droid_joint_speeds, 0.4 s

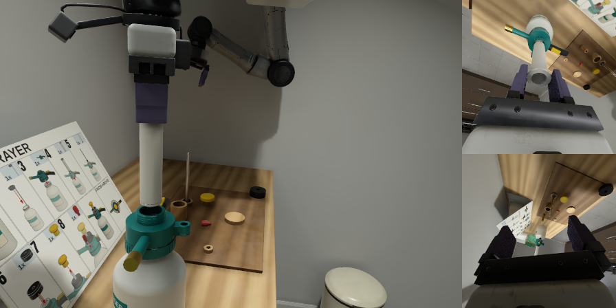R joints -22 14 -1 140 34 -100 -90, 262 -196 375, 16 39 -91, -92 -27 -28, 94. L joints 4 99 -56 124 62 -43 -124, 230 489 374, 0 0 -100, 24 -97 0, 39. Torso joints 707. Base. Camera 134 919 450, -3 -96 -29, -100 1 8

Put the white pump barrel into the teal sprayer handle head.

[0.00, 0.00, 0.00, 0.00, 0.00, 0.00, 0.00, 0.00, -0.01, -0.05, 0.00, -0.04, -0.03, 0.00, 0.00, 0.62, 0.000, 0.000, 0.000, 0.000]
